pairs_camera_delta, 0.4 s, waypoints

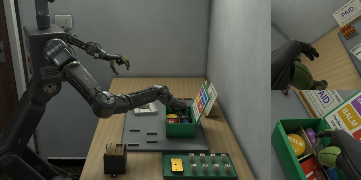R 214 148 1651, 11 91 41, 83 -31 47, 0, tips 33 78 95, 29 110 121, 5 40 64, -10 38 59, -22 37 55. L -82 -121 2021, 43 84 34, -90 42 11, 58, tips 15 -10 124, 24 -83 125, 6 -83 125, -10 -40 66, -21 -39 60. Base. Camera 778, -2 -93 -35

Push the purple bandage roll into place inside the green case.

R: position x=+0 y=+1 z=+2 thumb thumb_x=+0 thumb_y=+0 thumb_z=+0 index index_x=+0 index_y=+0 index_z=+0 middle middle_x=+0 middle_y=+0 middle_z=+0 ring ring_x=+0 ring_y=+0 ring_z=+0 little little_x=+0 little_y=+0 little_z=+0 | L: position x=+0 y=+0 z=+0 thumb thumb_x=+0 thumb_y=+1 thumb_z=+0 index index_x=+0 index_y=+0 index_z=+0 middle middle_x=+0 middle_y=+0 middle_z=+0 ring ring_x=+0 ring_y=+0 ring_z=+0 little little_x=+0 little_y=+0 little_z=-1
